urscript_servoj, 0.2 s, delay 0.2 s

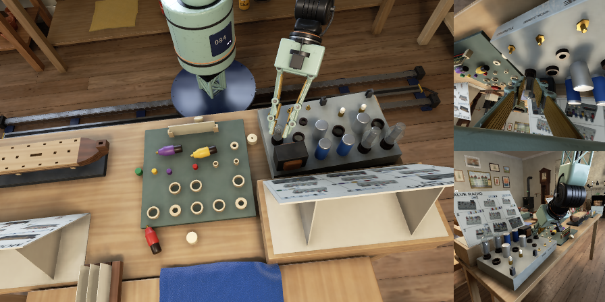R joints 1 37 135 -111 47 -9, 677 -243 112, 33 -69 -64, 90 44 0, 27. Torso joints 11. Base. Camera 963 -644 880, -39 27 -88, 68 73 -8
servoj([0.0183, 0.6489, 2.3629, -1.9348, 0.8212, -0.1612])
rq_move(216)
set_torso([0.011])
set_base([0.000, 0.000, 0.0000])

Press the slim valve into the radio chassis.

rq_move(200)
set_base([0.000, 0.000, -0.0001])
